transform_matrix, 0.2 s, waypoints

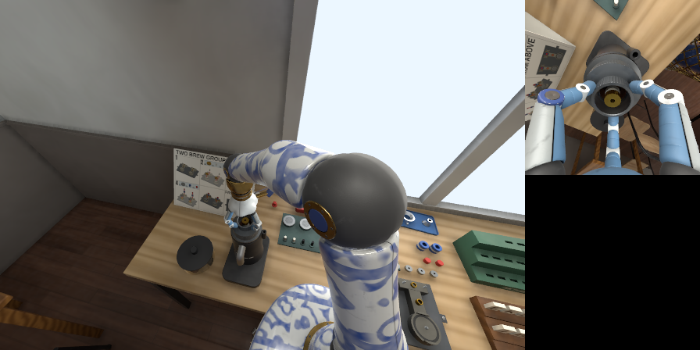R 349 310 258, 0 0 -100, -100 -9 0, 55, tips 0 -35 146, 30 18 147, -30 19 146. Base. Camera 18 170 845, 68 16 -71, 23 -97 0
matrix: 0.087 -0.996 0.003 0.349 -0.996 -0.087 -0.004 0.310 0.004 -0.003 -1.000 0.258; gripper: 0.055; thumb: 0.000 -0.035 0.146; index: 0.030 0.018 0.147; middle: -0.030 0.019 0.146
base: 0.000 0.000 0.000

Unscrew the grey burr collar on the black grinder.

matrix: 0.019 -1.000 0.003 0.349 -1.000 -0.019 -0.004 0.310 0.004 -0.003 -1.000 0.257; gripper: 0.056; thumb: 0.000 -0.038 0.146; index: 0.031 0.018 0.146; middle: -0.030 0.018 0.146
